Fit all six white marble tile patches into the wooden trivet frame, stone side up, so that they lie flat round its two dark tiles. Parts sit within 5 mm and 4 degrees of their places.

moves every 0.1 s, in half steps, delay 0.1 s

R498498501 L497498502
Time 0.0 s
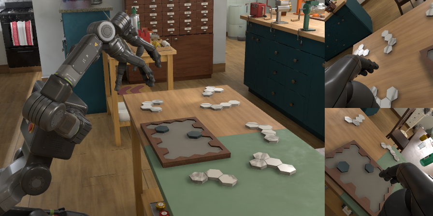C520 R470595573500600500589500546096t515488623i521606624m504606625r487607622l472604602e408596517 L479600657500600500411500454096t515512623i521394624m504394625r487393622l472396602e417583707

B504502499
B515506495
R498498504 L500498503 B528512491
B541518487
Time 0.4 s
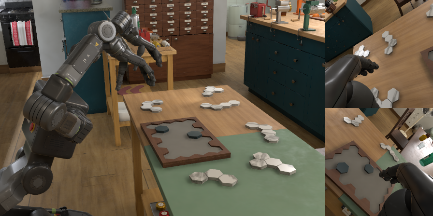C520 R472595574500600501589499545096t515488623i521606624m504606625r487607622l472604602e409596519 L481599658500600501410500455096t515512623i521394624m504394625r487393622l472396602e419583709

B549521485
B552522483
B551522483
B546520485
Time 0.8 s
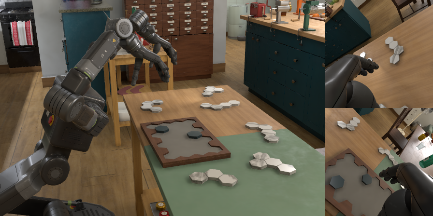C520 R485595588500600500591500540096t515488623i521606624m504606625r487607622l472604602e419596534 L499600672500600500409499460096t515512623i521394624m504394625r487393622l472396602e437583723

L493496497 B536516489
B524510492
B510504496
hold
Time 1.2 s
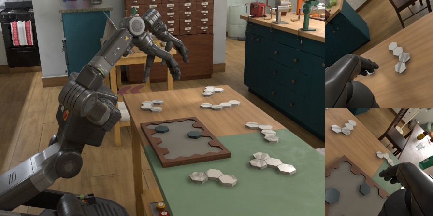C520 R494595596500600500593500538096t515488623i521606624m504606625r487607622l472604602e426596545 L510600679499600500407499462096t515512623i521394624m504394625r487393622l472396602e451582733

hold
hold
hold
hold
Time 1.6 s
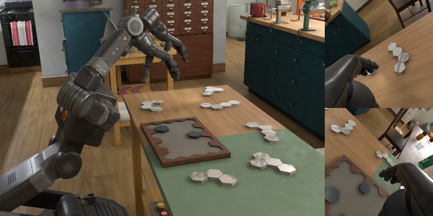C520 R493595595500600500593500538096t515488623i521606624m504606625r487607622l472604602e427596545 L510600678500600500407500463096t515512623i521394624m504394625r487393622l472396602e452583733

hold
hold
hold
hold
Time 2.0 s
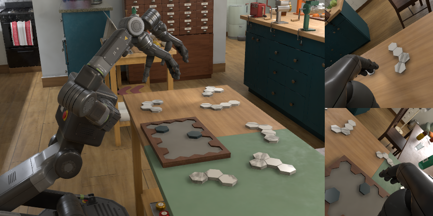C520 R493595595500600500593500538096t515488623i521606624m504606625r487607622l472604602e427596545 L510600678500600500407500463096t515512623i521394624m504394625r487393622l472396602e452582734

hold
hold
Ri501500500r500492501l500499501
Ri502500500m501500500r500462496l502480507
Rm502500500r502437471l505448498
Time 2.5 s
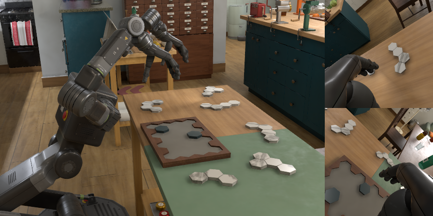C520 R493595595500600500593500538096t515488623i521606624m504606625r487605622l472604602e427596545 L510600678500600500407500463096t515512623i521394624m504394625r487393622l472396602e452583734

Ri502500500m502500500r502446450l507437471
Rr502473451l505458452
Rr501495472
Rl500500482
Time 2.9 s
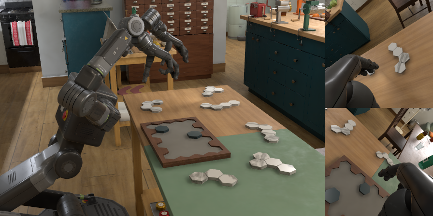C520 R493595595500600500593500538096t515488623i524605624m506606625r489540572l479537570e427596545 L510600678500600500407500463096t515512623i521394624m504394625r487393622l472396602e452583734

hold
R508502501t500505501i500492501m500494500r500500499l501500498
R531512502t500511501i500486501m500489500
R559524507500498500500t500511501i500486501m500488500
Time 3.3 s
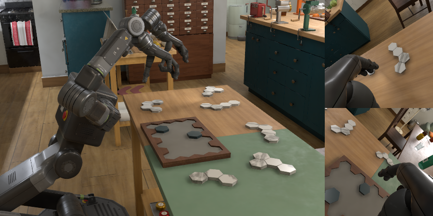C520 R494595595500600500593500538096t515489623i524603625m506605625r490540567l478538561e427596545 L510600678500600500407500463096t515512623i521394624m504394625r487393622l472396602e452583734

R585536508500496500500t500513500i500490500m500488500
R599542507t500506500i500496500m500495500
R605546508499498498500t500506500i500497500m500495500
R603544509500496497500t500504500i500499500m500498500e563490509
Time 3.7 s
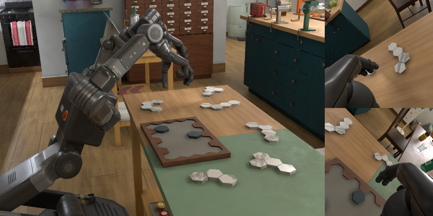C520 R514604596499600500592501539071t515504624i524588626m506591625r490540566l479539560e441595545 L510600678500600500407500462096t515512623i521394624m504394625r487393622l472396602e452583734

R607544509t500512500i500495500m500495500r500501498l500501498e567490514
R607544509500498497500t500502500i500501500m500499500r500500499l500501500e570492518
R607546509499496498500t500499500i500501500m500499500e574494523
R606544510500496497500i500502500r500500501l500500501e574494528
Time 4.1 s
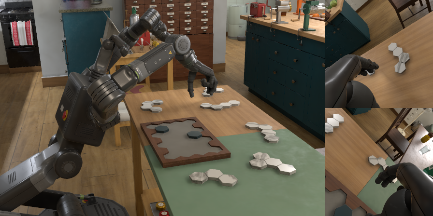C520 R537614598499600500591501542061t515511624i524586626m506587625r490540565l479539559e456592550 L510600678500600500407500463096t515512623i521394624m504394625r487393622l472396602e452583734

R607544509e578496533 L496496501
R607544509500498497500e581498537
R607544509500496497500e583502543
R607544509500496497500e587506548
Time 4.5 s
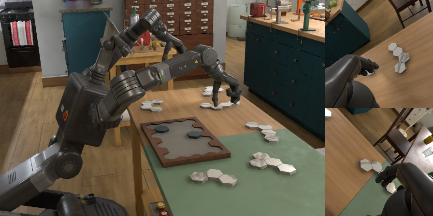C520 R558623600499600500590501544065t515507624i524587626m506587625r490540566l478539560e468591555 L510600678500600500407500463096t515512623i521394624m504394625r487393622l472396602e452582733

R610546509e590516556
R607542509500498497500e592524562
R609546510500496497500e596536571
R596544510e587546566
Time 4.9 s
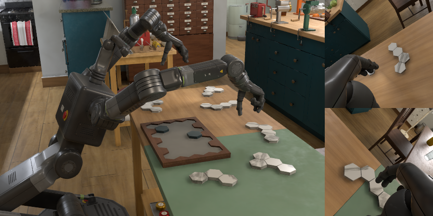C520 R584635602499600500589501546065t515507624i524587626m506587625r490540566l478539560e492596571 L510600678500600500407500463096t515512623i521394624m504394625r487393622l472396602e452582734

R576550509500498497500e573556553
R551546505500498497500
R524538502
R507522503
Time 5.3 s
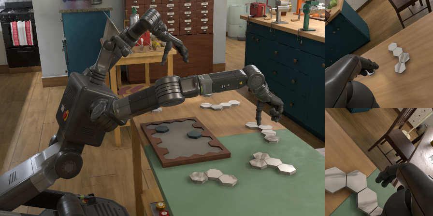C520 R598645603499600500588501548065t515507624i524587626m506587625r490540566l478539560e502604578 L510600678500600500407500463096t515512623i521394624m504394625r487393622l472396602e452582733

R498508501
R497500502
hold
hold
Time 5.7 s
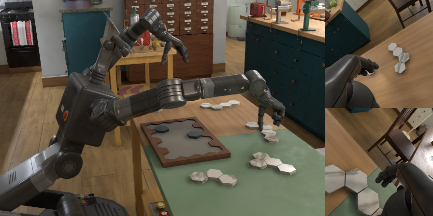C520 R599649603500600500588500548065t515507624i524587626m506587625r490540566l478539560e502605578 L510600678500600500407500463096t515512623i521394624m504394625r487393622l472396602e452582733

hold
hold
R494492502
R492492503
hold
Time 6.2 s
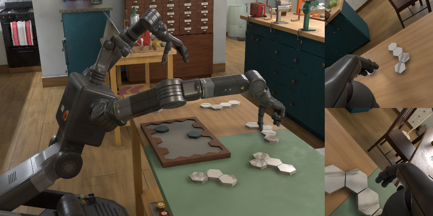C520 R599648603500600500588500548065t515507624i524587626m506587625r490540566l478539560e502605578 L510600678500600500407500463096t515512623i521394624m504394625r487393622l472396602e452582734

hold
R499508498
R500520500t500502500i500498500m500497500
R500528500t500503500i500499500m500499500
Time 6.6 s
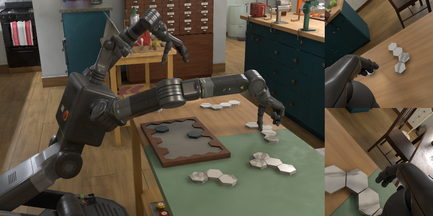C520 R599649603500600500588500548065t515507624i524587626m506587625r490540566l478539560e502605578 L510600678500600500407500463096t515512623i521394624m504394625r487393622l472396602e452582733

R498526501t500511500i500496500m500495500r500500498l500500498
R496520501t500502500i500500499m500499500r500499500l501500500
R496514501t500498500i500499500r500500501
R496506501r500500501
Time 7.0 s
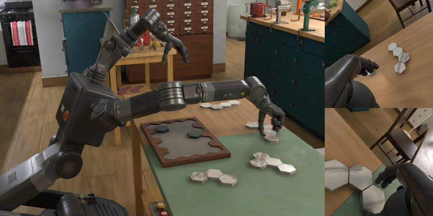C520 R600655603500600500588500548055t515514624i524584625m506584625r490540565l478539559e502607576 L510600678500600500407500463096t515512623i521394624m504394625r487393622l472396602e452582733

hold
hold
Rt500503500i500498500m500497500
Rt500509500i500492500m500492500
Rt500512500i500489500m500488500
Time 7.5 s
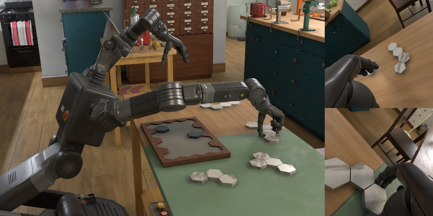C520 R599656603500600500588500548060t515510624i524584626m506584625r490540566l479539560e502607576 L510600678500600500407500463096t515512623i521394624m504394625r487393622l472396602e452582733

Rt500501500i500500499m500499500
Rt501509499i499498499m500497499r500500499l500500499
Rt502522496i499492499m500492497r500500497l500500497
Rt503533492i499485498m500485496
Rt502531492m500485496r500500497
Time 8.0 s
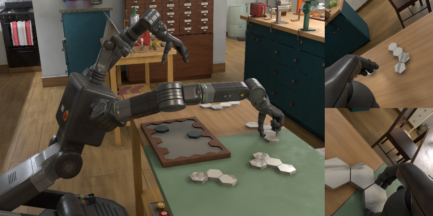C520 R599656603500600500588500548048t515516624i524579625m506579625r490540564l479539558e502608576 L510600678500600500407500463096t515512623i521394624m504394625r487393622l472396602e452582734

R498496501t502533491i499482497m500482495r500500497l501500498
R498488501l501501498
R497474502r500500497l501501498
R497454502i498483497r500500497l500500498
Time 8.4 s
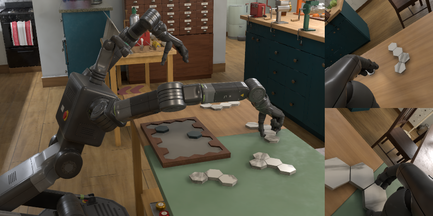C520 R600656603500600500588500548046t515517625i524578625m507578625r490540561l479540556e502608576 L510600678500600500407500463096t515512623i521394624m504394625r487393622l472396602e452582734

R496440501
R496442501t503534490i498484497m499483496r500501497l500500498
R497456502
R497476502
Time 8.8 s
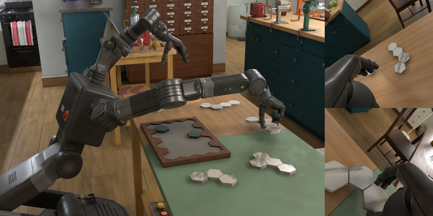C520 R599646603500600500588500548046t515517625i524578625m507578625r490540558l479540553e502605579 L510600678500600500407500463096t515512623i521394624m504394625r487393622l472396602e452582734

Rr499501499l500501498
hold
hold
R476490505500496500500r500502499l500501499
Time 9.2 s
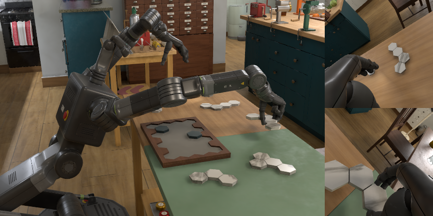C520 R600644603500600500588500548046t515517624i524578625m506578625r490541557l478541551e502604580 L510600678500600500407500463096t515512623i521394624m504394625r487393622l472396602e452582733

R456488507500490500500
R430484509501484502500
R411486513502478503500
R395490515502474503500
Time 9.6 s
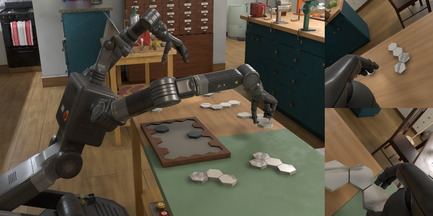C520 R587642605499600500582501557046t515517624i524578625m506578625r490543556l478542550e494601568 L510600678500600500407500463096t515512623i521394624m504394625r487393622l472396602e452582734

R386494516502472503500e441506432
R383494516501472504500
R383494516501472504500
R384496517504472505500
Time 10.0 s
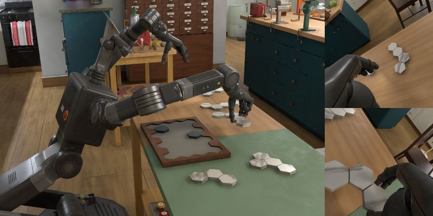C520 R563641608498600500569501573046t515517624i524578625m506578625r490543556l478542550e480605554 L510600678500600500407500463096t515512623i521394624m504394625r487393622l472396602e452582734

R384498517504472505500
R384496517502472506500t504533491
R381496517502470506500
R384496517504472505500
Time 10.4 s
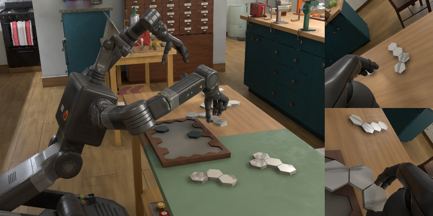C520 R542642611496600501555501584046t515517625i524578625m506578625r490543556l478542550e474614545 L510600678500600500407500463096t515512623i521394624m504394625r487393622l472396602e452582734

R384496517504472505500
R386498516502472506500
R390504515501472504500
R412516512502478503500t502532491m499484496
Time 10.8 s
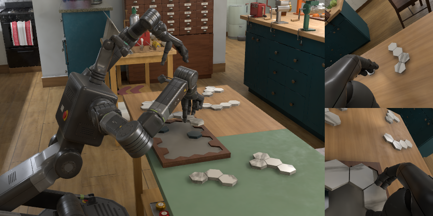C520 R517642614493600502536500593046t516517625i524578625m506578625r490543556l478542550e471631540 L510600678500600500407500463096t515512623i521394624m504394625r487393622l472396602e452582734

R439526507501486504500
R468524503501492504500
R487518502
R496508501
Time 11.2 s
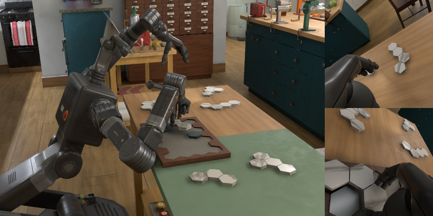C520 R507647615492600503528500596046t516517625i524578625m506578625r490543556l478542550e472646540 L510600678500600500407500463096t515512623i521394624m504394625r487393622l472396602e452582734

hold
hold
hold
hold
hold
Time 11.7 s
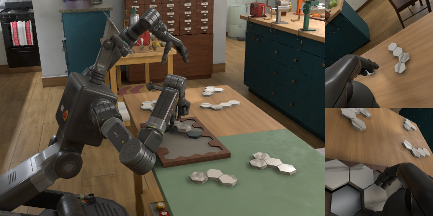C520 R507649615492600502527500596046t516517625i524578625m506578625r490543556l478542550e472648541 L510600678500600500407500463096t515512623i521394624m504394625r487393622l472396602e452582734

R498496501
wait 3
R498496501500498500500
R500498503t501532491
R500498503498498501500
hold
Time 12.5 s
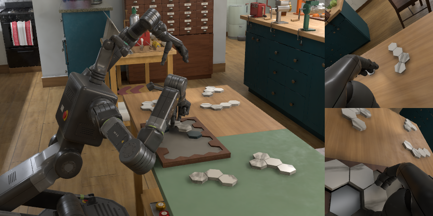C520 R507649616492600502526500596046t515517625i524578625m506578625r490543556l478542550e472647540 L510600678500600500407500463096t515512623i521394624m504394625r487393622l472396602e452582734

R497498500
R496502501
R497504502
R498506501
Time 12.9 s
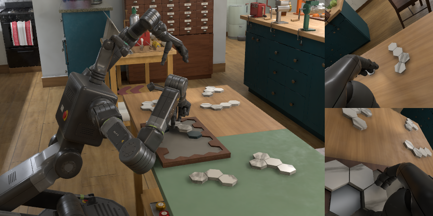C520 R507649616491600502526501597046t515517625i524578625m506578625r490543556l478542550e472647540 L510600678500600500407500463096t515512623i521394624m504394625r487393622l472396602e452582734

R498506501
R497504500
R497502500
R498502501
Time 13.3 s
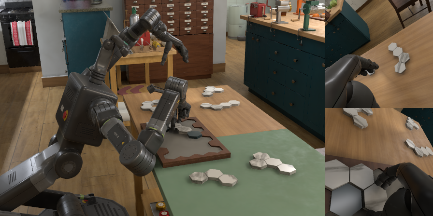C520 R507651616491600502526501597046t515517625i524578625m506578625r490543556l478542550e472649541 L510600678500600500407500463096t515512623i521394624m504394625r487393622l472396602e452582734

R498500501
hold
hold
R496496501
hold
